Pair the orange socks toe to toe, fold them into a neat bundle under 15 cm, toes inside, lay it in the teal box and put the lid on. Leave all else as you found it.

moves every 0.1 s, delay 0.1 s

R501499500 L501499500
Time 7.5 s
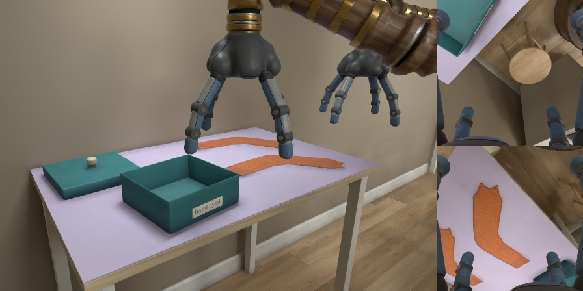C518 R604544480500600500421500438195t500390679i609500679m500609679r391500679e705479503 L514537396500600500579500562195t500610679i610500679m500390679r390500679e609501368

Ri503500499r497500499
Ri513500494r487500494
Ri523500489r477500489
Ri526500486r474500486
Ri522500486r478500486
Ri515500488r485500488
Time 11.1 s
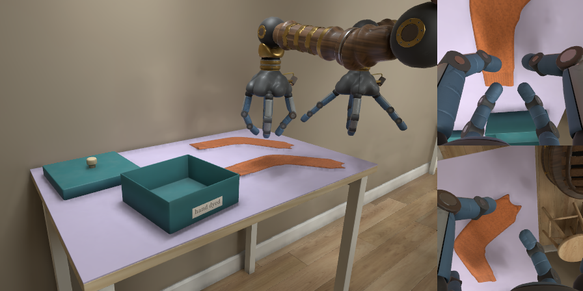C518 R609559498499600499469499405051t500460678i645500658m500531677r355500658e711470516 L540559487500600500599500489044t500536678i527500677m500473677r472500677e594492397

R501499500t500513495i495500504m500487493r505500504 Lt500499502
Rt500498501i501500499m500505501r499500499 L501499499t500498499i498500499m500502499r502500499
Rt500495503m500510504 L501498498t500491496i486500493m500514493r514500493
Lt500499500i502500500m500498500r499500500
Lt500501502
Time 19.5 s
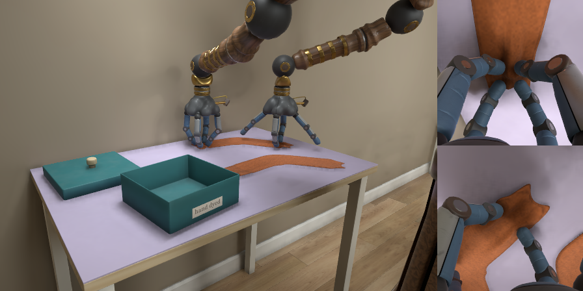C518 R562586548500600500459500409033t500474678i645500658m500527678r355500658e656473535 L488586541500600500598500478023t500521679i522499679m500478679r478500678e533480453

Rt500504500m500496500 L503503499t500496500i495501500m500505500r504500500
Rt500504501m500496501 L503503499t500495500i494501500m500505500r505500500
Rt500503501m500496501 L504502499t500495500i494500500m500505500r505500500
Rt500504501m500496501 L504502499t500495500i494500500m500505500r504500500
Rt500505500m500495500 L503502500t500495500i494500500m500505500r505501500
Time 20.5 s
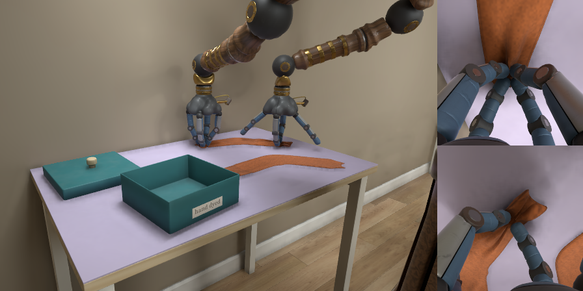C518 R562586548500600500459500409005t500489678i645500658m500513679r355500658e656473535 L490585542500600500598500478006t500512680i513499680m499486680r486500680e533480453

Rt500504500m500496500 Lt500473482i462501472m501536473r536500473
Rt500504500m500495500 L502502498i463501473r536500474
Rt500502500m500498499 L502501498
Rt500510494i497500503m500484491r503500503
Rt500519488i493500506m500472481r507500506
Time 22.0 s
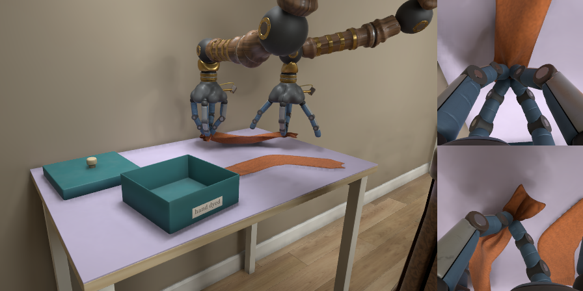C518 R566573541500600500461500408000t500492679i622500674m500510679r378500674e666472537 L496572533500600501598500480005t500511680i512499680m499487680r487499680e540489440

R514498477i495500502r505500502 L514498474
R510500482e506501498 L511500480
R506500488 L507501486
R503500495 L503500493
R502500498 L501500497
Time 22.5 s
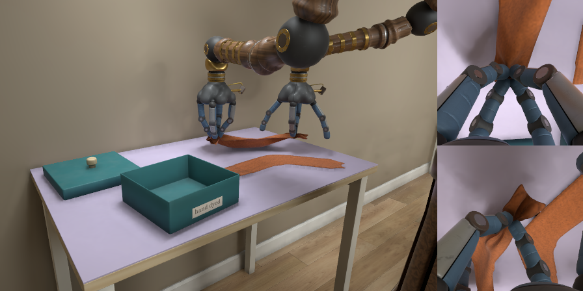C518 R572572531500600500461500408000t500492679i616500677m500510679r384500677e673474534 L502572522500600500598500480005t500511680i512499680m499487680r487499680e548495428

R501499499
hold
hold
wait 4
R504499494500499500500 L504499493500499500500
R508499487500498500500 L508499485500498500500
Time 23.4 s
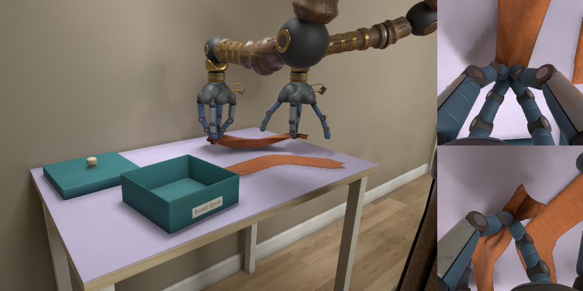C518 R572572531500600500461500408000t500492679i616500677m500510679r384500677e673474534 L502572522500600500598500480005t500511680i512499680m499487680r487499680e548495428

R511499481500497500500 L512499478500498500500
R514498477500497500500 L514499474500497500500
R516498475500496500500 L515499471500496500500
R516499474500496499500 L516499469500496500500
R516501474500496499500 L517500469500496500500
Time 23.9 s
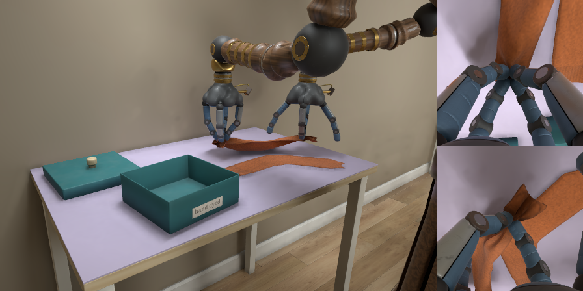C518 R578571521500600500466500406000t500492679i616500677m500510679r384500677e679475533 L508571510500600500599500485005t500511680i512499680m499487680r487499680e556499417

R516504474500496500500 L516502470500496500500
R515508475499497500500 L515506471
R514511476 L515511471499498500500
R514515477500499499500 L515515473
R513517478 L513518475500499500500
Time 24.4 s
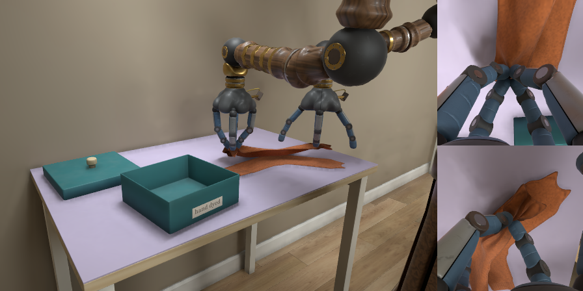C518 R587575507500600500471500404000t500492679i616500677m500510679r384500677e685477530 L517574494500600500600500491005t500511680i512499680m499487680r487499680e567502402

R511517481 L511519478500499500500
R509515485 L509518482
R506512490500499500500 L506514488
R504509494t500523484m500466475 L504511493t500475483m501535474r534501475
R502505497t500512490i508500497m500479484r492500497 L502506497t500485489i476501482m501524482r523501483
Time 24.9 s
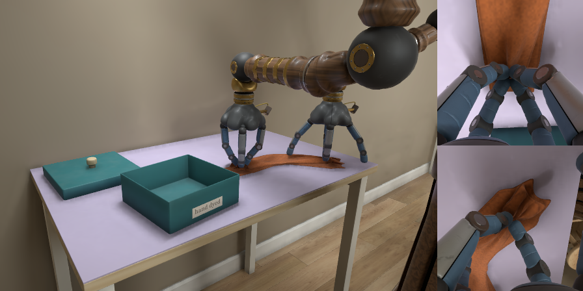C518 R592583499501600500472500404000t500492679i616500677m500510679r384500677e686479527 L522583483500600500600500492005t500511680i512499680m499487680r487499680e574502393

Rt500486500i517500491m500505495r483500491 L501501498t500504496i499501494m501501494r501501494
Rt500477500i522500487m500525501r478500487 Lt500518500i518501499m501485498r485501498
Rt500474501i520500486m500529502r480500486 Lt500518500i519501500m501482500r482500500
Rt500482501i515500489m500524504r485500489 Lt500517502i519501502m501481503r482500503
Rt500493500i509500492m500510501r491500492 Lt500506500i509501501m500491502r491500502
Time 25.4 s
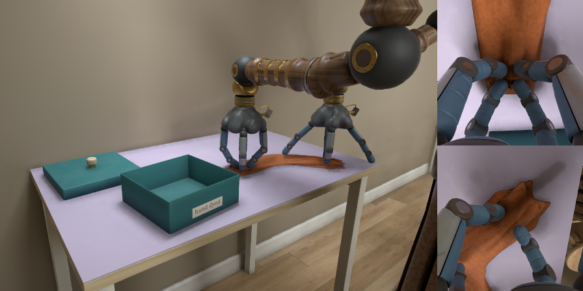C518 R593585498501600500473500404036t500471678i637500665m500527678r363500665e686479527 L523585483500600500600500492028t500525679i523499678m500477677r477500677e574501393

Ri505500496m500502500r495500496 Li502500501m500498501r498500501
R500500499
L500500499t500499500i499500500m500501500r501500500
L499500498t500496499i495500498m500506498r506500498
L498500497t500494498i492500496m500509496r509500496
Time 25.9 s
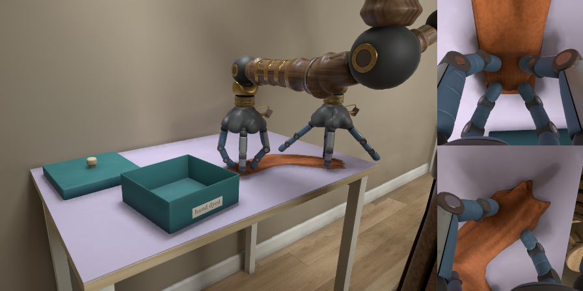C518 R593585498501600500473500404052t500464679i646500657m500536679r354500657e686479527 L523585483500600500600500492042t500531679i531500679m500469679r469500679e574501393

Li494500497m500507497r506500497
L499499498t500498499i498500499m500502499r502500499
L498499498t500501501i502500501m500498501r498500501
L498500498t500502501i503500502m500497502r497500502
L498500498t500502501i503500502m500497502r497500502
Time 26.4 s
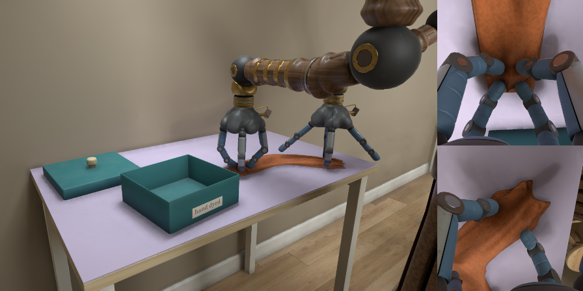C518 R593585498501600500473500404052t500464679i646500657m500536679r354500657e686479527 L522585482500600500600500492030t500526677i525500676m500476676r475500676e574501393

L499499497
L499499497r498500501
L499500498
L498500498i501500500m500499500
L498499498
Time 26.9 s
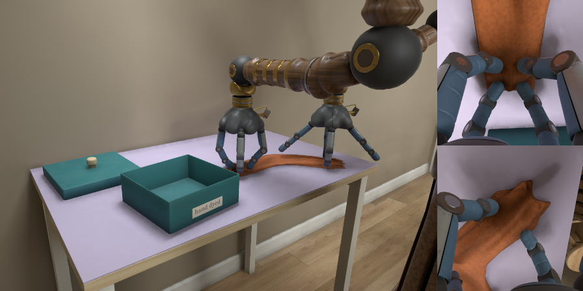C518 R593585498501600500473500404052t500464679i646500657m500536679r354500657e686479527 L521585481500600500600500492035t500528678i527500678m500473678r472500678e574501392

L499499498
Lt500501501
L500500499i501500501
hold
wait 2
R500489499 L500492499
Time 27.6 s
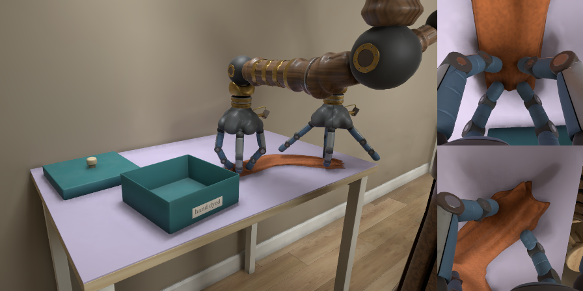C518 R593585498501600500473500404052t500464679i646500657m500536679r354500657e686479527 L520585481500600500600500492036t500529679i529500679m500473678r472500678e574501392

R499479500e504498503 L500483499
R492474502500502500500 L501476499
R486476503500505500500 L501471499t500502500i502500500m500497501r497500501
R486484503500510500500 L499467498
R489492502500515500500 L497467496
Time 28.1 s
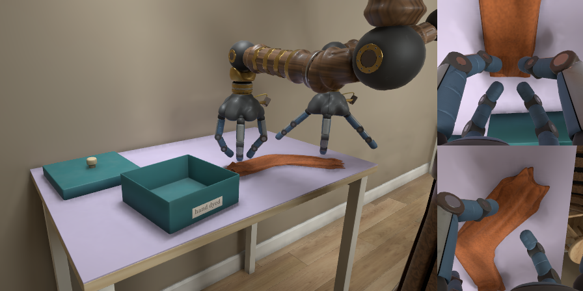C518 R589574499500600500467500405052t500464679i646500657m500536679r354500657e686479527 L520573480500600501600500492039t500530679i530500679m500472678r471500679e575502391

R490496502500518500500 L494470492500498500500m500498500r499500500
R489498503500518500500 L491475489500495500500
R487499503501518500500 L490482487499491500500
R485500503501518500500 L489489486499488500500
R483500504501518501500e490513478 L488492485500487500500
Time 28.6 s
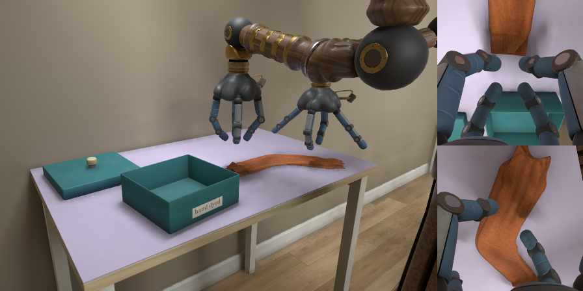C518 R582572501501600500438500422052t500464679i646500657m500536679r354500657e683485519 L516560475500600500600500502042t500531679i531500679m500469679r469500679e576501391

R483500504500518501500e489513477 L487493483500487500500
R483500504500518500500 L485493481500487500500
R484500504501517500500 L485494480500486500500
R484500504501517501500 L485494480499486500500
R484500504501518501500 L485493481499487500500
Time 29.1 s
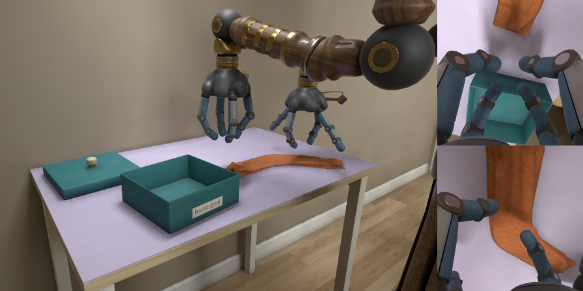C518 R572573504500600499415500448052t500464679i646500657m500536679r354500657e676491508 L508556466500600501596500528042t500531679i531500679m500469679r469500679e577501389

R486501504501518500500 L484493481500487500500
R488501502501518501500 L485494480500487500500
R491501502501518501500 L485493480500487500500
R491502502501517501500 L486493481500487500500
R488508503501512500500 L487494483499488501500
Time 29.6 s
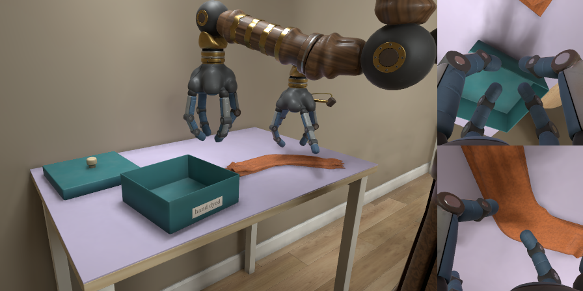C518 R565574506500600499402500480052t500464679i646500657m500536679r354500657e669496498 L499553455500600501586499551042t500531679i531500679m500469679r469500679e578501389

R486514504500506500500 L488495485499490501500
R490516502500502501500 L491496489500493500500
R496514501 L495497493500495500500
R500508500 L499498496
L501499498500499500500
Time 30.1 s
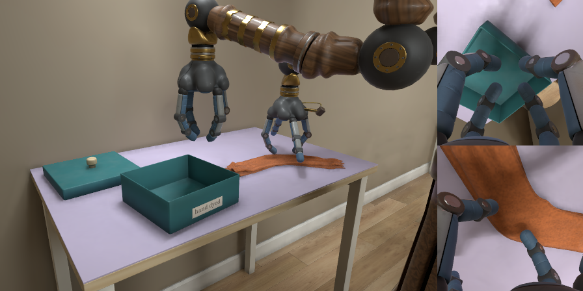C518 R560581507500600500401500489052t500464679i646500657m500536679r354500657e663496496 L494551449500600500577500563042t500531679i531500679m500469679r469500679e577501390

hold
hold
hold
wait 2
R502500500 L502499500
hold
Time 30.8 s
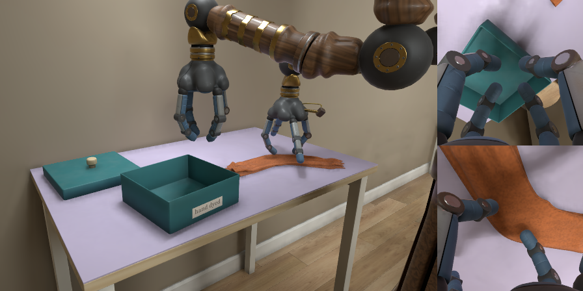C518 R560581507499600500401499489052t500464679i646500657m500536679r354500657e663496495 L494551449500600500577500564042t500531679i531500679m500469679r469500679e577501390

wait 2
Lt500504502i506500502m500496502r494500502
Lt500523506i529500508m500477506r471500508
Lt500545507i575500502m500449507r425500502
Lt500559501i595500485m500436501r405500485
Lt500552496i585500471m500442494r415500471
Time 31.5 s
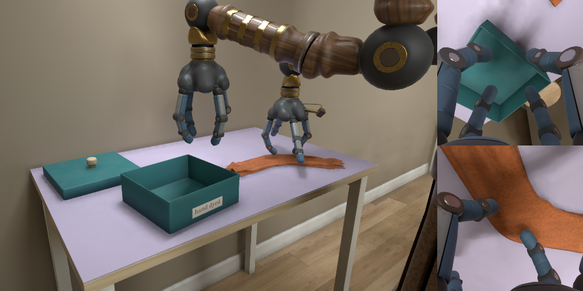C518 R560581507499600500401499489052t500464679i646500657m500536679r354500657e663496495 L494551449500600500577500564086t500553685i560500687m500448685r440500687e577501390

Lt500535493
hold
Lt500508497i507500494r492500494
hold
hold
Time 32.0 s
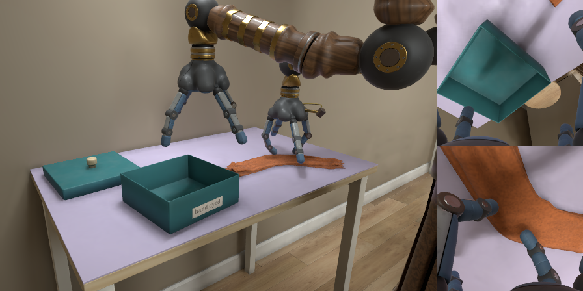C518 R560581507499600500401499489052t500464679i646500657m500536679r354500657e663496495 L494551449500600500577500564195t500608679i645500659m500391679r355500658e577501390

R501501499
R501504499
R501506499
R501507499500500499500
R501507499
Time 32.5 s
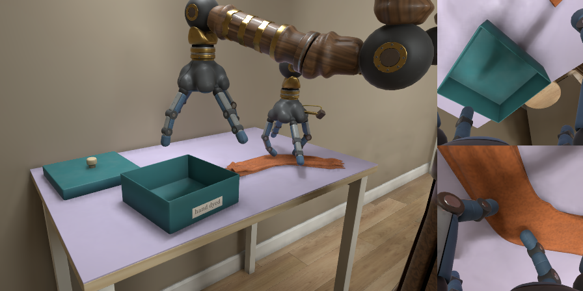C518 R560583507499600500401499489052t500464679i646500657m500536679r354500657e663496495 L494551449500600500577500564195t500610679i646500658m500390679r354500657e577501390

hold
R501500500
hold
R501501500
hold
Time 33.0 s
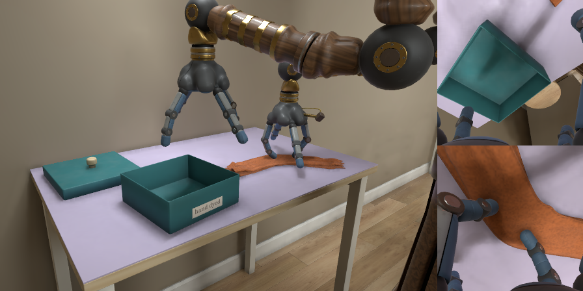C518 R560585507500600500401500489052t500464679i646500657m500536679r354500657e662496495 L494551449500600500577500564195t500610679i646500658m500390679r354500657e577501390

R501501499t500504500m500496500
hold
R502501500t500504500
R502502500t500504500m500496500
Rt500504500
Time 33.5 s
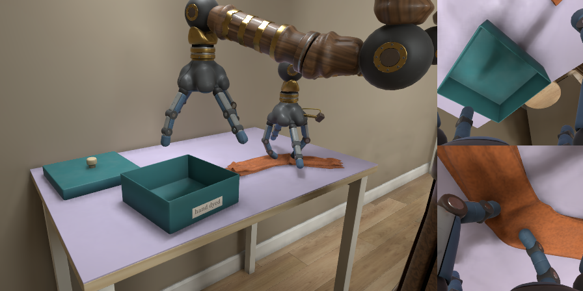C518 R560585507500600500401500489044t500468678i646500657m500532678r354500657e662496495 L494551449500600500577500564195t500610679i646500658m500390679r354500657e577501390

Rt500504501m500496501
Rt500504501m500497501
Rt500504500m500496500
Rt500505500m500495500
Rt500505500
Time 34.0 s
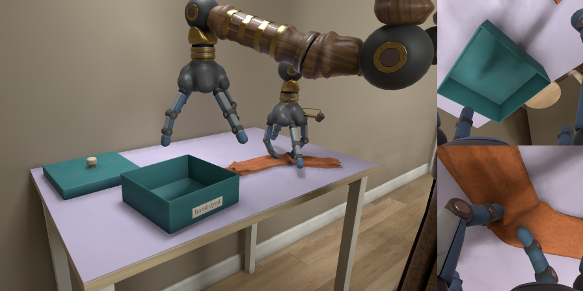C518 R560585507500600500401500489032t500475679i646500657m500527678r354500657e662496495 L494551449500600500577500564195t500610679i646500658m500390679r354500657e577501390

Rt500504500m500496500
Rt500505500m500496500
Rt500504500m500496500
Rt500504501m500496501
R501502499t500504501m500496501
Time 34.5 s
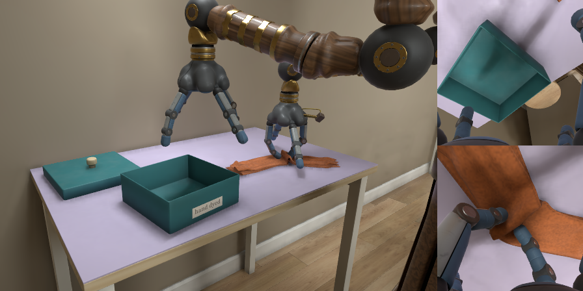C518 R560585507500600500401500489018t500483678i646500657m500521678r354500657e662496495 L494551449500600500577500564195t500610679i646500658m500390679r354500657e577501390

Rt500504500m500496500
Rt500505500m500495500
Rt500505500m500495500
Rt500505500m500495500
R502502499t500505500m499495500
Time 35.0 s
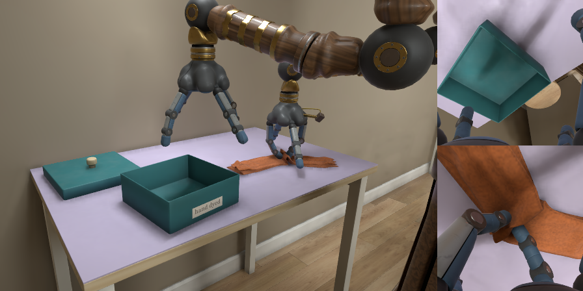C518 R560585507500600500401500489006t500489679i646500657m501515679r354500657e662496496 L494551449500600500577500564195t500610679i646500658m500390679r354500657e577501390

R502502499t500506497i499500501m499492496r501500501
Rt500515491i496500504m499478487r504500504
R501502499t500523484i492500506m499467477r508500506
Rt500525483i492500507m499465475r508500507
Rt500524484i492500506r508500506
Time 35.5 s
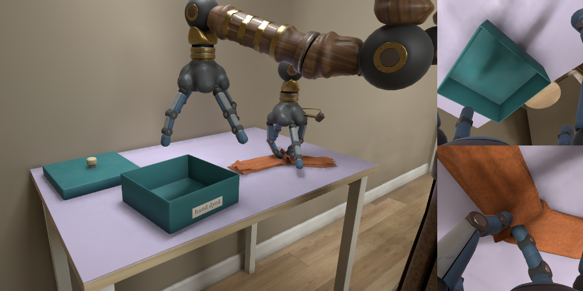C518 R560585507500600500401500489002t500492679i639500663m501513679r361500663e662496495 L494551449500600500577500564195t500610679i646500658m500390679r354500657e577501390

Ri492500506r508500506
Ri492500506r508500506
Ri492500505r508500505
Ri492500505r508500505
Ri495500503r504500503
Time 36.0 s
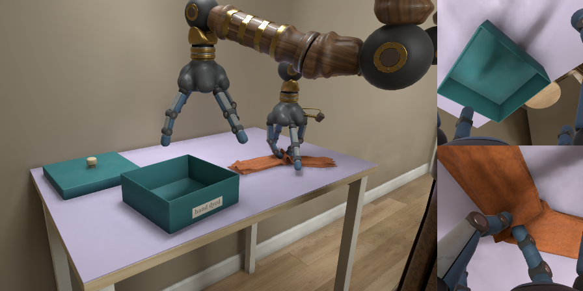C518 R560585507500600500401500489002t500492679i629500671m501513679r371500671e662496495 L494551449500600500577500564195t500610679i646500658m500390679r354500657e577501390

Ri495500503r505500503
R502497499i495500502r503500502 Lt500493501m500506500
R502488499i497500502r498500499 Lt500487501m500511500
R500477499i497500501 Lt500487500m500511500
R497467499i496500502 Lt500491499m500510499
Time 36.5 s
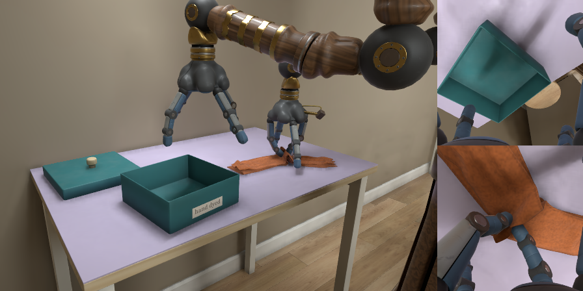C518 R560582507500600500401500489002t500492679i622500674m501513679r377500675e662496495 L494551449500600500577500564182t500601680i646500658m500399680r354500657e577501390

R493463499i498500501 Lt500495499m500510499
R488462497500499500500i497500501 Lt500496500m500511500
R482463496500496500500 Lt500495500m500512500
R477466496501492500500 Lt500493500m500512500
R472469494500490500500i498500501e471483530 Lt500492500m500512500
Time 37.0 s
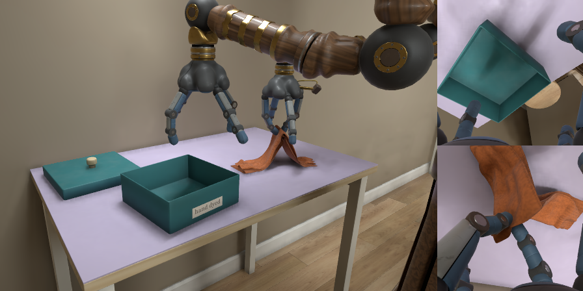C518 R553562506500600500401500485002t500492679i617500676m501513679r373500672e658494500 L494551449500600500577500564156t500591679i646500658m500415679r354500657e577501390

R470471493500490500500 Lt500492500m500512500
R469472494500491500500 Lt500492500m500512500
R469472494499492501500 Lt500492500m500512500
R471474494499493501500 Lt500492500m500512500
R474477494500493501500 Lt500492500m500512500
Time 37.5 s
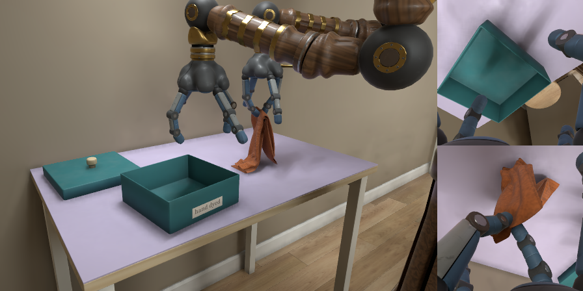C518 R536546503501600500405501468002t500492679i616500677m500513679r373500672e640484513 L494551449500600500577500564126t500578679i646500658m500433679r354500657e577501390

R480482496500494501500 Lt500492500m500512500
R486486497500496501500 Lt500489500m500512500
R492491499500498501500 Lt500488500m500512500
Lt500488500m500512500
Lt500488500m500505500
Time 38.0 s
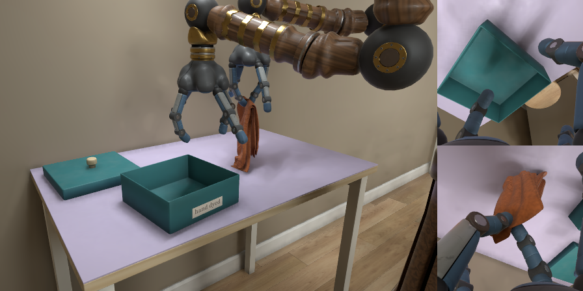C518 R526539501500600501408500460002t500492679i616500677m500513679r373500672e629477517 L494551449500600500577500564092t500562679i646500658m500451679r354500657e578501390

Lt500488500m500505500
Lt500488500
Lt500498499m500504499
R501499499 Lt500492497i496500503m500515495r503500503
Lt500496500i501500500m499500500r501500500
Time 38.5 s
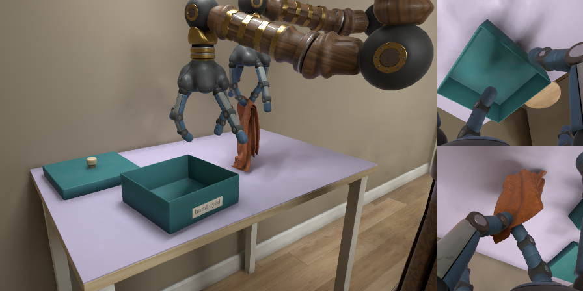C518 R527539501500600501408500461002t500492679i616500677m500513679r373500672e629477517 L494551449500600500577499564071t500548678i646500658m500458679r354500657e578501390

Lt500497501m500497501r500500499
Lt500499502r498500498
hold
Lr499500500
hold
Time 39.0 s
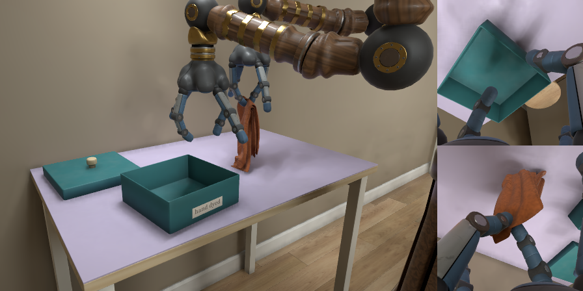C518 R527539501500600501408500461002t500492679i616500677m500513679r373500672e629477517 L494551449500600500577499564066t500543679i646500657m500458679r353500657e578501390

hold
R507503506499500501500
R512508513498499502500
R518512519498499504500e526508503
R523513523498500504500e533511502
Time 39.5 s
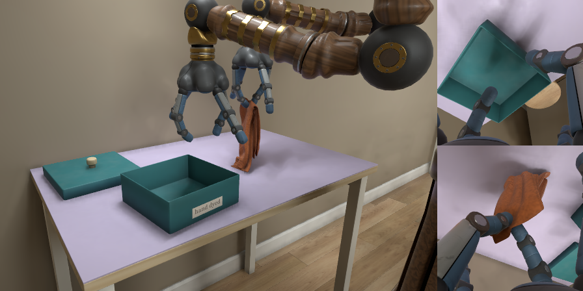C518 R529541504498600499409497460002t500492679i616500677m500514679r373500672e633479517 L494551449500600500577499564066t500543679i646500657m500458679r354500657e578501390

R528513525498500505500e538514498
R532513524498500505500
R533513523498500505500
R532515521498500504500
R531519519498500505500e533519469
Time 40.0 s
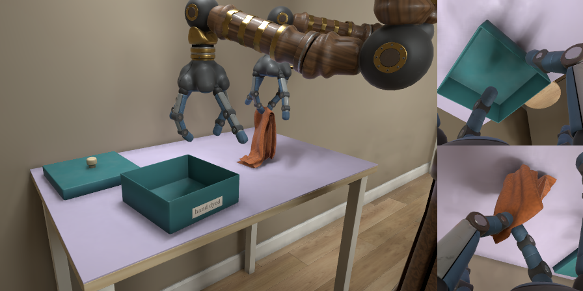C518 R545549518488599495409487460002t500493679i616500677m500514679r373500672e655487514 L494551449500600500577499564066t500543679i646500657m500458679r354500657e578501390

R531523516497501506500e527524450
R529524513498501506500e518523440
R528524512498500505500e506519438
R527524512498500505500e495515437
R526524511498500505500e488510440
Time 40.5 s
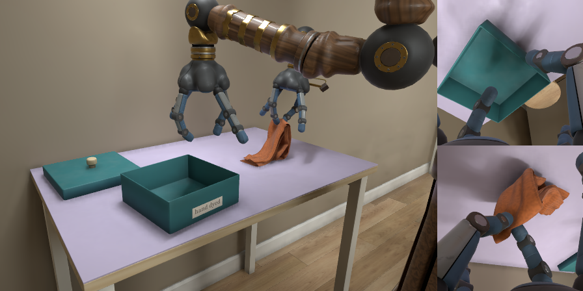C518 R560562527477597489412474461002t500493679i616500677m500514680r373500672e668499487 L494551449500600500577499564066t500543679i646500657m500458679r354500657e578501390

R527525510498500505500
R528528510498501506500
R527529509498501507500
R524527507498500506500
R519521506499500504500
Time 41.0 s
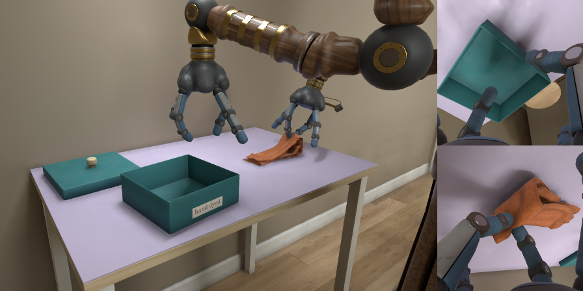C518 R573576532464592484416461463002t500493678i616500677m500514680r373500672e660501460 L494551449500600500577499564066t500543679i646500657m500458679r354500657e577501390

R513516504499500502500
R508510502
hold
Rt500519487i503500498m500469478r496500497
Rt500503494i514500492m500485489r490500493
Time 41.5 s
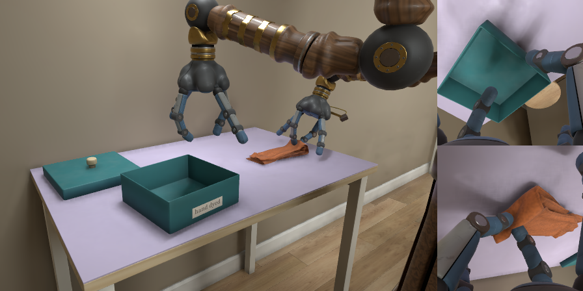C518 R578582534461591483417458464002t500493678i616500677m500514680r373500672e660501459 L494551449500600500577500564066t500543679i646500657m500458679r354500657e577501390

Rt500486500i517500491m500506497r483500487
Rt500487499i522500486m500514500
Rt500480502i518500487m500518502r491500492
Rt500488501i513500489m500513502r495500495
Rt500494501m500504501
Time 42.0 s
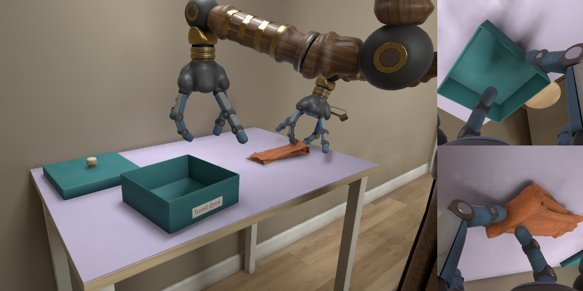C518 R578582534461591483417458464032t500475678i641500662m500526678r357500661e660501459 L494551449500600500577500564066t500543679i646500657m500458679r354500657e577501390

hold
hold
Ri501500500
hold
hold
R503495500 L507501507
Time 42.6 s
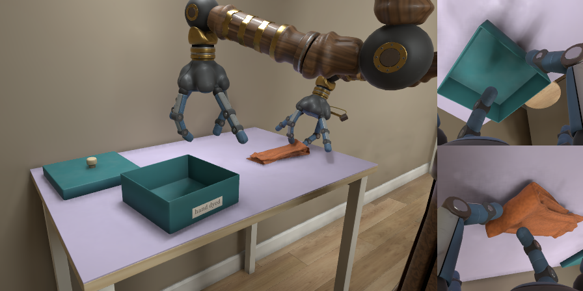C518 R578582534461591483417458464036t500472679i647500657m500528679r354500657e660501459 L494551449500600500577500564066t500543679i646500657m500458679r354500657e577501390

R506489501e495499495 L515502515
R509483503 L522504523
R510480504 L527505529500501500500
R512479506 L530505533
R514479507 L531505535500501501500
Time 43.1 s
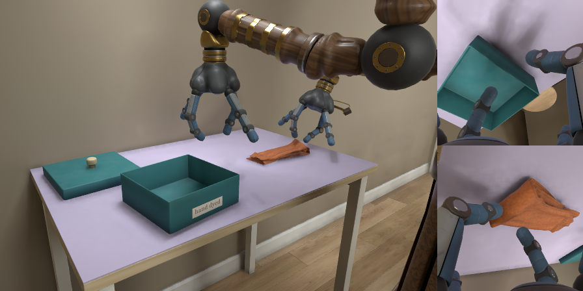C518 R581576535461591483417458464036t500472679i646500658m500528679r354500657e658501456 L503553459500600500577500563066t500543679i646500657m500458679r354500657e578501390

R516480509 L531506535
R516482509500500499500 L532507535
R515485510502500495500 L532506535501501499500
R513487510503500492500 L531506534
R514488510504500491500 L531506535501501500500
